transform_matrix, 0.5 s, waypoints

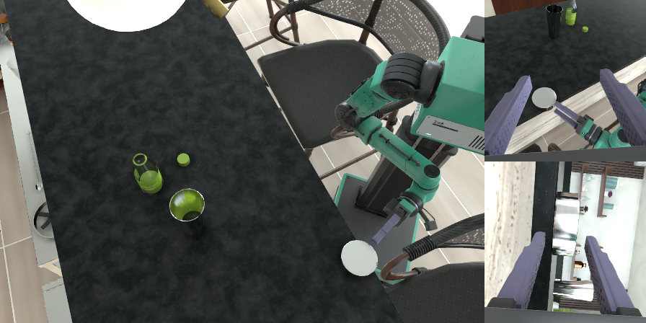R 398 -119 1015, 91 -42 0, 0 0 100, 46. L 371 36 1383, 14 -89 -43, -96 -23 17, 80. Camera 821 -313 2070, -44 -19 -88, -37 93 -2
right matrix: 0.420 0.001 0.907 0.398 0.907 0.000 -0.420 -0.119 -0.001 1.000 -0.001 1.015; gripper: 0.046
left matrix: 0.247 -0.959 0.137 0.371 -0.390 -0.228 -0.892 0.036 0.887 0.167 -0.430 1.383; gripper: 0.080

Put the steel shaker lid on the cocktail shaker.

right matrix: 0.420 0.002 0.907 0.407 0.907 0.000 -0.420 -0.123 0.000 1.000 -0.002 1.015
left matrix: 0.247 -0.959 0.137 0.371 -0.390 -0.228 -0.892 0.036 0.887 0.166 -0.431 1.383
